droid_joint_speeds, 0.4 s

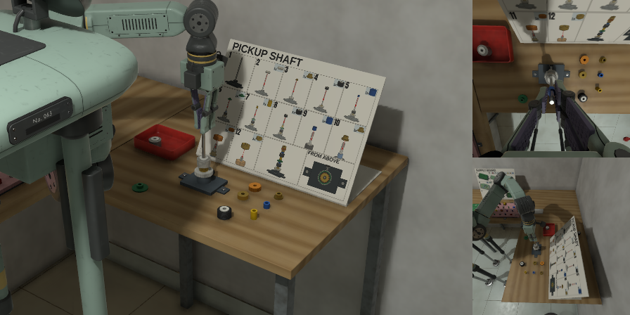R joints -64 113 70 120 60 94 -61, 600 -19 163, 1 -1 -100, 1 -100 1, 12. Torso joints 572. Base. Camera -683 -969 953, 73 49 -48, 56 -83 1

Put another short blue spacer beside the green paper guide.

[-0.23, 0.08, -0.34, -0.17, -0.23, 0.30, 0.19, 1.00, 0.000, 0.000, 0.000, 0.000]
